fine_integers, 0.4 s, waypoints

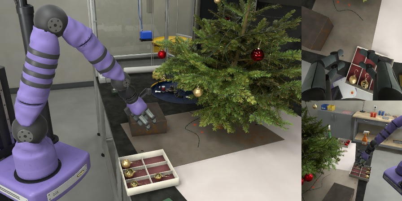R 289 403 186, 20 44 -87, 92 -40 0, 39, tips 18 -28 147, 18 27 147, -18 27 147, -18 -27 146. Camera 834 -524 767, -45 80 -40, 87 49 0
28870,40298,18634,-23445,-15367,-6097,3872,1843,-2756,14700,1842,2716,14690,-1842,2684,14653,-1842,-2705,14645

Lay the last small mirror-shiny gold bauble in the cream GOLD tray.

22225,49692,24631,-18549,-14986,-9408,3897,1843,-2812,14696,1842,2725,14684,-1842,2715,14660,-1842,-2682,14629
